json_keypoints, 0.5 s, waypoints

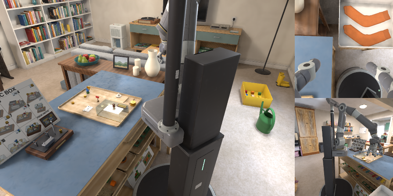R 461 -252 1049, 16 -35 -92, -86 -51 4, 95, tips 0 -61 176, 30 124 158, 0 58 178, -30 124 158. Base. Camera -539 561 1566, 72 -45 -54, -53 -85 0
{"arm": {"points": [441.9, -210.4, 1160.0, 510.9, -223.0, 1046.9, 412.0, -281.4, 1051.5], "thumb": [0.0, -60.7, 175.9], "index": [30.3, 123.8, 157.9], "middle": [0.0, 57.6, 178.0], "ring": [-30.3, 123.8, 157.9]}, "base": [0.0, 0.0, 0.000]}

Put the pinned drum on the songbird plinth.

{"arm": {"points": [478.8, -27.4, 1117.8, 541.5, -25.8, 1000.4, 444.5, -88.1, 1004.4], "thumb": [0.0, -60.9, 175.9], "index": [30.3, 125.3, 157.0], "middle": [0.0, 58.0, 178.0], "ring": [-30.3, 125.3, 157.0]}}
